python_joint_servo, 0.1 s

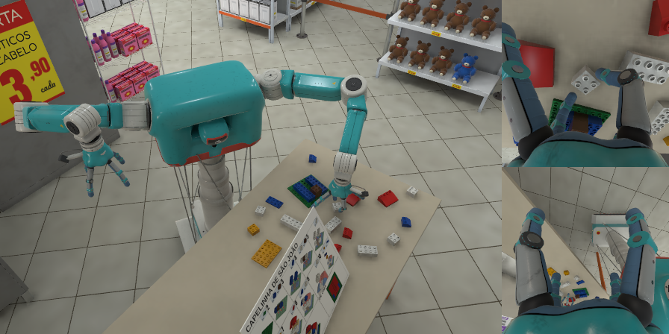R joints 127 102 -92 117 122 -105 -93, 327 -393 326, 0 0 -100, -70 71 0, 126, tips 0 -73 123, 72 0 123, 0 72 123, -72 0 123. L joints 85 70 -95 96 -84 67 31, 491 352 29, 1 1 -100, 98 -18 0, 43, tips 0 28 123, 96 0 109, 0 -28 123, -96 0 108. Torso joints 345. Base. Camera 1241 -261 1137, -67 24 -70, 37 93 -3
right.servo_j([2.209, 1.787, -1.601, 2.036, 2.130, -1.833, -1.622])
right.gripper.move(0.126)
right.move_thumb(0.000, -0.073, 0.123)
right.move_index(0.072, 0.000, 0.123)
right.move_middle(0.000, 0.072, 0.123)
right.move_ring(-0.072, 0.000, 0.123)
left.servo_j([1.488, 1.220, -1.660, 1.674, -1.470, 1.172, 0.542])
left.gripper.move(0.043)
left.move_thumb(0.000, 0.028, 0.123)
left.move_index(0.096, 0.000, 0.109)
left.move_middle(0.000, -0.028, 0.123)
left.move_ring(-0.096, 0.000, 0.108)
torso.move(0.345)
base.move(0.000, 0.000, 0.000)

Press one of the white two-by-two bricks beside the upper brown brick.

left.servo_j([1.474, 1.210, -1.663, 1.666, -1.480, 1.157, 0.543])
left.gripper.move(0.035)
left.move_thumb(0.000, 0.024, 0.123)
left.move_index(0.095, 0.000, 0.109)
left.move_middle(0.000, -0.024, 0.123)
